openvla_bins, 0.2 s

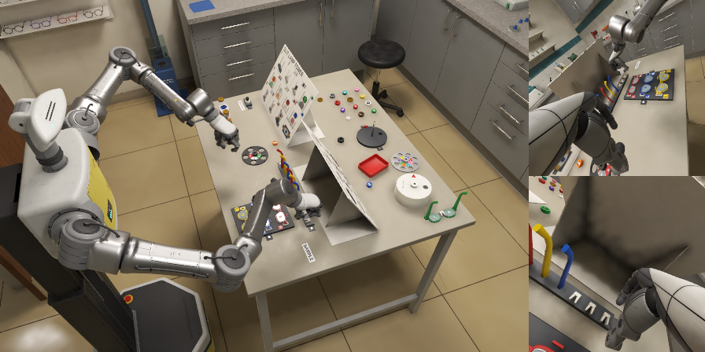R 165 148 1533, 6 67 74, 95 -26 16, 14, tips 16 29 122, 18 72 124, 7 46 80, -11 43 71. L -146 -109 1657, 7 67 74, -89 -29 34, 15, tips 16 -29 122, 18 -72 123, 7 -47 80, -11 -44 71. Base. Camera 1298, -7 -67 -74

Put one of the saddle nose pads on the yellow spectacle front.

129 135 137 129 129 127 33 128 128 128 128 128 128 128 128 128 128 128 128 128 128 128 128 128 128 36 128 128 128 128 128 128 128 128 128 128 128 128 128 128 128
